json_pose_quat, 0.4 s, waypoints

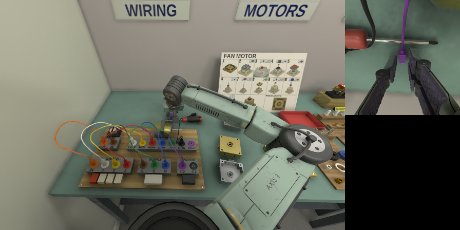R 750 17 31, 46 7 -89, -15 99 0, 19. Base. Camera 238 2 505, 73 2 -69, 2 -100 0
{"arm": {"position": [0.750, 0.017, 0.031], "rotation": [0.237, -0.074, 0.969, 0.017], "gripper": 0.019}, "base": [0.000, 0.000, 0.000]}

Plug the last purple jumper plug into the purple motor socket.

{"arm": {"position": [0.749, 0.017, 0.024], "rotation": [0.236, -0.074, 0.969, 0.018]}}
